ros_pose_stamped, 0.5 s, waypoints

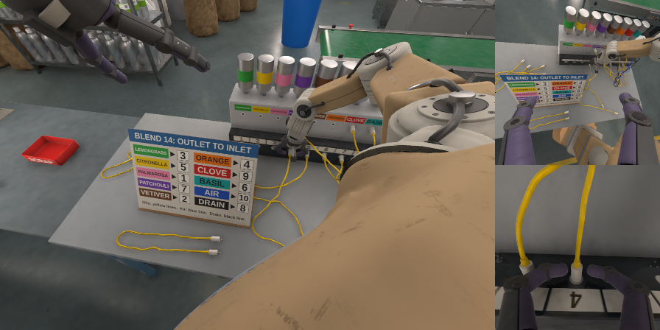R 338 -577 53, 17 -23 -96, 82 57 0, 26, tips 0 -22 130, 0 21 131. L 366 -166 554, 11 -57 -82, -83 -51 25, 126, tips 0 75 146, 0 -74 147. Base. Head -45 52. Camera 69 -57 702, 43 -43 -79, -71 -71 0
right_pose: {position: {x: 0.3380, y: -0.5766, z: 0.0531}, orientation: {x: 0.457, y: 0.878, z: -0.064, w: 0.127}}
right_gripper: {position: 0.0260}
right_thumb: {thumb_x: 0.0000, thumb_y: -0.0215, thumb_z: 0.1300}
right_index: {index_x: 0.0000, index_y: 0.0211, index_z: 0.1307}
left_pose: {position: {x: 0.3661, y: -0.1660, z: 0.5541}, orientation: {x: 0.848, y: -0.434, z: 0.185, w: 0.241}}
left_gripper: {position: 0.1261}
left_thumb: {thumb_x: 0.0000, thumb_y: 0.0745, thumb_z: 0.1460}
left_index: {index_x: 0.0000, index_y: -0.0741, index_z: 0.1465}
base: {forward: 0.0000, left: 0.0000, turn_left: 0.000}
head: {pan: -0.785, tilt: 0.909}

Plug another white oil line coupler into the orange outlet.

right_pose: {position: {x: 0.2876, y: -0.5045, z: 0.0910}, orientation: {x: 0.332, y: 0.931, z: -0.047, w: 0.143}}
right_thumb: {thumb_x: 0.0000, thumb_y: -0.0214, thumb_z: 0.1300}
right_index: {index_x: 0.0000, index_y: 0.0210, index_z: 0.1308}
left_pose: {position: {x: 0.3654, y: -0.1654, z: 0.5544}, orientation: {x: 0.848, y: -0.434, z: 0.185, w: 0.241}}
base: {forward: 0.0002, left: 0.0001, turn_left: 0.000}
